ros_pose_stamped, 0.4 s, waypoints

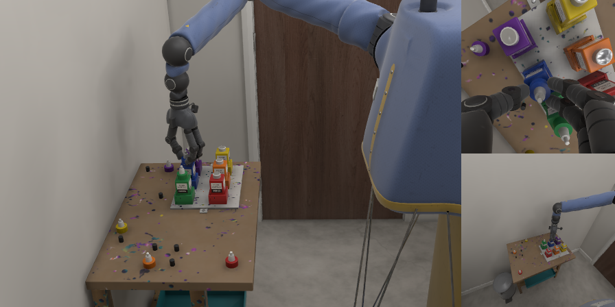R 727 -241 122, 0 0 -100, -84 54 0, 24, tips 0 -24 176, 15 23 178, -15 23 178. Base. Camera 412 1325 946, 9 -88 -46, -100 -7 -6
pose: {position: {x: 0.7266, y: -0.2415, z: 0.1224}, orientation: {x: 0.481, y: -0.877, z: -0.001, w: 0.000}}
gripper: {position: 0.0241}
thumb: {thumb_x: 0.0000, thumb_y: -0.0238, thumb_z: 0.1758}
index: {index_x: 0.0152, index_y: 0.0230, index_z: 0.1779}
middle: {middle_x: -0.0152, middle_y: 0.0227, middle_z: 0.1776}
base: {forward: 0.0000, left: 0.0000, turn_left: 0.000}

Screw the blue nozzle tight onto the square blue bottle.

pose: {position: {x: 0.7250, y: -0.2436, z: 0.1183}, orientation: {x: 0.096, y: -0.995, z: -0.002, w: 0.001}}
gripper: {position: 0.0093}
thumb: {thumb_x: 0.0000, thumb_y: -0.0119, thumb_z: 0.1715}
index: {index_x: 0.0152, index_y: 0.0125, index_z: 0.1743}
middle: {middle_x: -0.0152, middle_y: 0.0134, middle_z: 0.1749}
